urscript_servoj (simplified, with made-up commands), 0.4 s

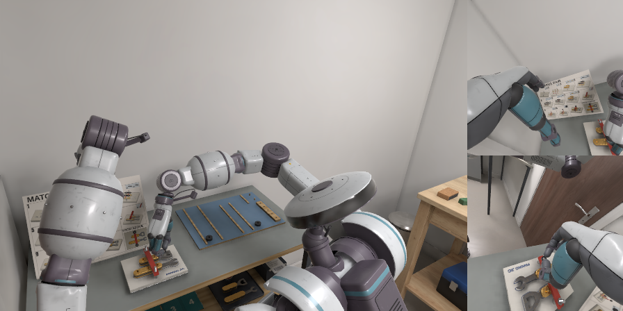R joints 143 12 -98 88 137 -61 -55, 632 231 113, -2 2 -100, -50 87 3, 0, tips 24 43 133, 27 71 136, 9 56 81. L joints 145 68 -55 106 82 -96 38, 660 397 449, 24 -8 -97, -97 -4 -24, 119, tips 22 14 152, 30 -130 154, 6 -130 154. Torso joints 271. Base. Camera -164 690 884, 64 -65 -40, -70 -71 3
right: servoj([2.4985, 0.2129, -1.7084, 1.5346, 2.3923, -1.0704, -0.9514])
right: rq_move(255)
right: set_thumb([0.024, 0.043, 0.133])
right: set_index([0.027, 0.071, 0.136])
right: set_middle([0.009, 0.056, 0.081])
left: servoj([2.5296, 1.1865, -0.9554, 1.8464, 1.4303, -1.6775, 0.6662])
left: rq_move(0)
left: set_thumb([0.022, 0.014, 0.152])
left: set_index([0.030, -0.130, 0.154])
left: set_middle([0.006, -0.130, 0.154])
set_torso([0.271])
set_base([0.000, 0.000, 0.0000])

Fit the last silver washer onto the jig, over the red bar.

right: servoj([2.4657, 0.1390, -1.7279, 1.4958, 2.3572, -1.0132, -0.9325])
right: set_thumb([0.025, 0.046, 0.132])
right: set_index([0.028, 0.067, 0.134])
left: servoj([2.5306, 1.1858, -0.9549, 1.8473, 1.4305, -1.6781, 0.6676])
set_base([0.000, 0.000, 0.0001])
